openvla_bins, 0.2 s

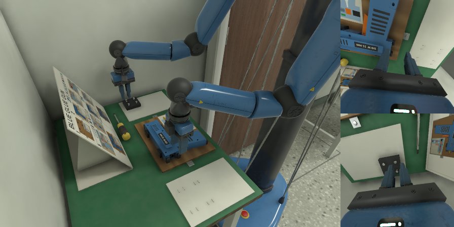R -210 -87 1029, 1 78 62, -89 29 -36, 18. L 30 110 754, 1 78 62, 51 53 -68, 41. Base. Camera 1432, -1 -78 -62

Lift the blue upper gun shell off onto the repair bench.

128 128 128 128 128 128 48 119 121 139 127 77 89 112 128 128 128
